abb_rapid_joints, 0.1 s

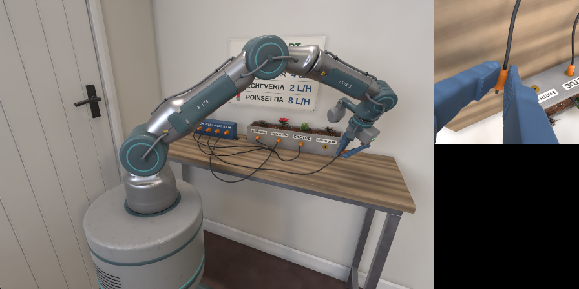R joints 53 48 65 27 69 -34, 531 -486 76, 33 26 -91, 43 81 39, 11. Torso joints 29. Base. Camera -389 -491 432, 80 48 -37, 51 -86 -1
MoveAbsJ [52.8,48.1,65.3,27.0,69.1,-33.5], vmax, fine, tool0;
g_MoveTo 10.6;
Set_torso [28.9];
Set_base [0.0,0.0,0.0];

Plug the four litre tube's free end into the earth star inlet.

MoveAbsJ [50.0,48.3,64.9,24.5,70.4,-38.5], vmax, fine, tool0;
g_MoveTo 0.3;
